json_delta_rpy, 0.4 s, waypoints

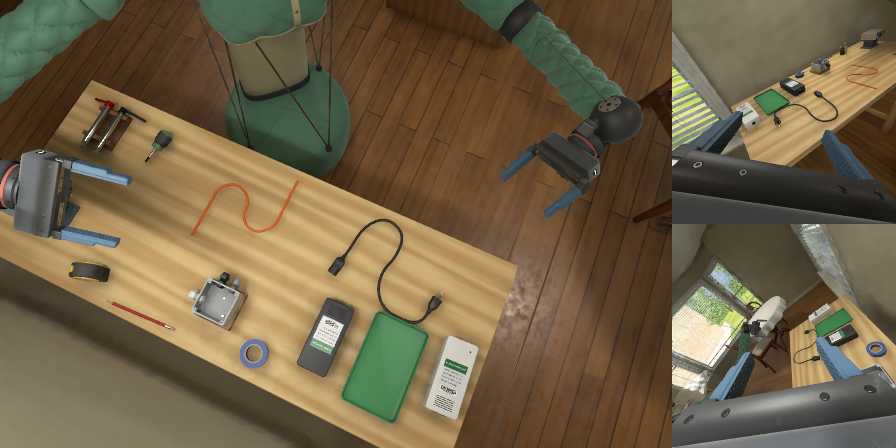R 675 -372 426, 50 83 -26, 67 -56 -49, 86. L 816 320 215, 30 -90 -32, -89 -14 -44, 110. Camera 967 -141 1041, -26 10 -96, 34 94 0

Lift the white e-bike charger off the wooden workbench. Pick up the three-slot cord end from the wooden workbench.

{"right": {"position": {"x": -21.3, "y": 72.5, "z": 33.6}, "rotation": {"roll": -9.1, "pitch": 17.7, "yaw": -3.9}, "grip": 0.75}, "left": {"position": {"x": 55.9, "y": -50.5, "z": -25.8}, "rotation": {"roll": 15.3, "pitch": -10.7, "yaw": -12.3}, "grip": 0.97}}
